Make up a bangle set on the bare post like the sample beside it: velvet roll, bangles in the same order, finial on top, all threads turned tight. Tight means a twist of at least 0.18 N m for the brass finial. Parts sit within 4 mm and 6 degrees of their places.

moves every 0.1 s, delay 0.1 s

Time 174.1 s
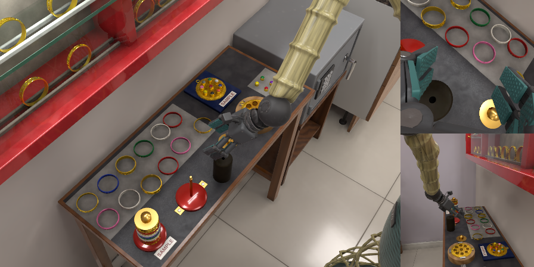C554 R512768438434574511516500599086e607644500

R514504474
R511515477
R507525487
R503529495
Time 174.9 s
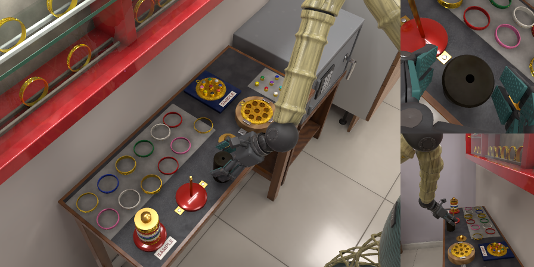C554 R517783428434574511516500599086e594655499

hold
hold
R500499499500500500464
hold
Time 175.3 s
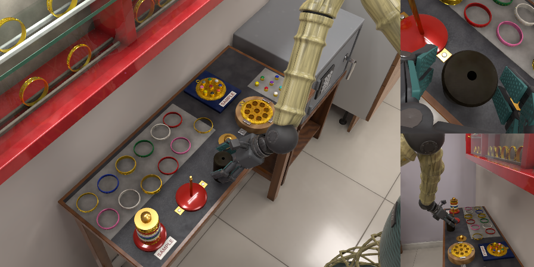C554 R518785429434574511516500599086e593657499

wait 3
R500500500
R500500500500500500493
R500500500500500500504
hold
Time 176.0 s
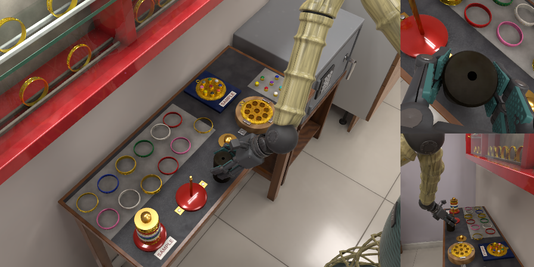C554 R518785428434574511516500599056e593657499

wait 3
R500494500
R500485500e507484495
R500474499
R500465499
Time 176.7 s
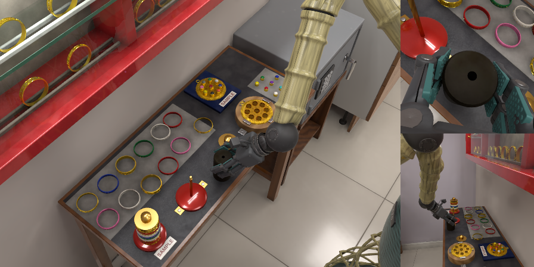C554 R518782429434574511516500599056e594654499

R498458499
R496456498
R495458497
R494463496
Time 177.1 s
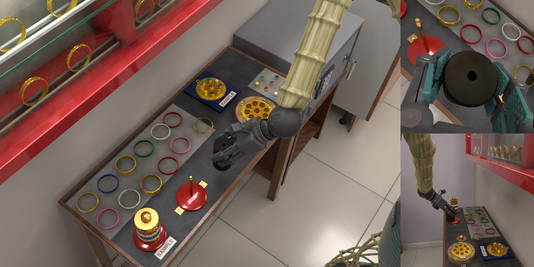C554 R517765428434574510516500599056e604640495

R495473497e514477486
R497483499e509485490
R498492499e504494496
hold
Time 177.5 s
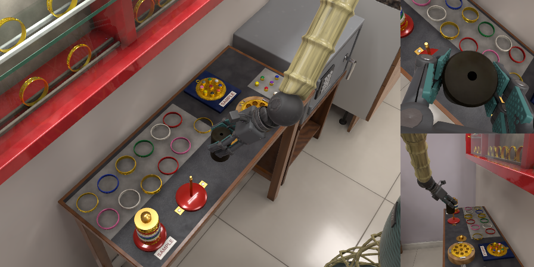C554 R515752427434574511516500599056e611630490

hold
R500499500
R500499499
R494500494
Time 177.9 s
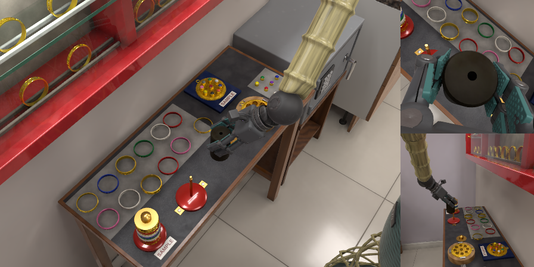C554 R515752427434574511516500599056e612630490

R487500489
R480500483
R476500478
R474500477
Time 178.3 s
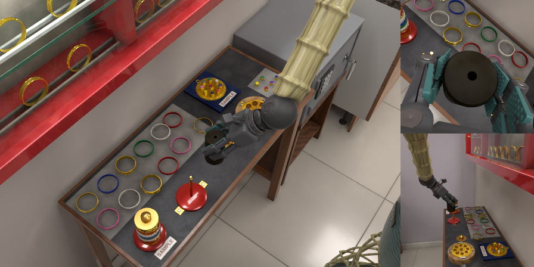C554 R509752423434574511516500599056e606629485

R474500477
R475500478
R478500480
R486505487
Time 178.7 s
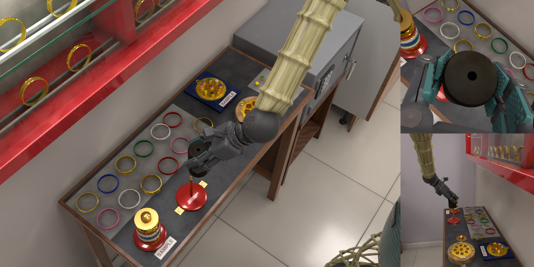C554 R498752412434574511516500599056e595630475

R494511494
R498512499
R500511500
R500506500
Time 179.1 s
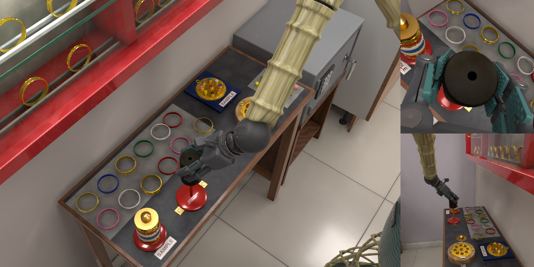C554 R494756409434574511516500599056e589633472

hold
R501500500
hold
R500501499
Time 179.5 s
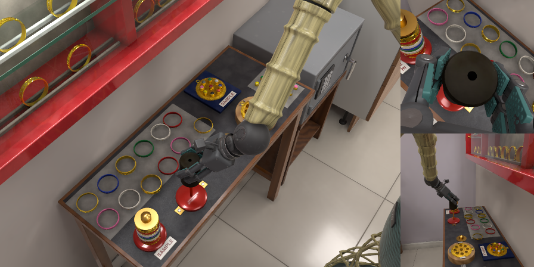C554 R494758409434574511516500599056e588634473

R500507499e495503497
R500516500
R500529500
R500538500
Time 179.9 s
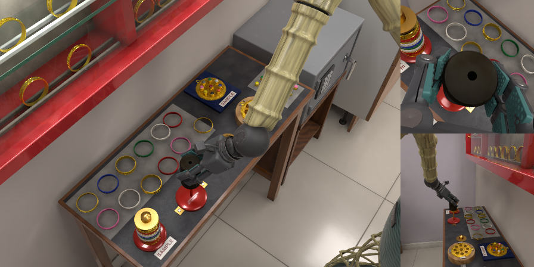C554 R494761409434574511516500599056e586636472

R500538500
R500533500
R500525500
R500517500
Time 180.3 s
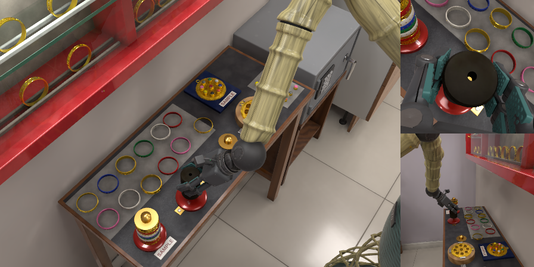C554 R494777409434574511516500599056e576649475

R500508499
R500502499
hold
hold
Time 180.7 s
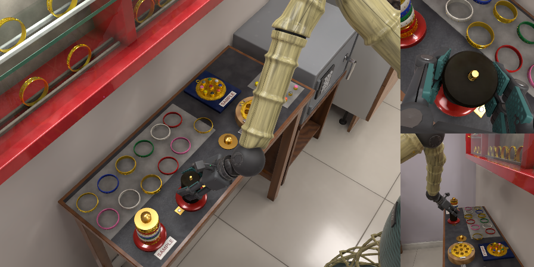C554 R494782409434574511516500599056e574653475

R500501500500500500524
hold
hold
hold
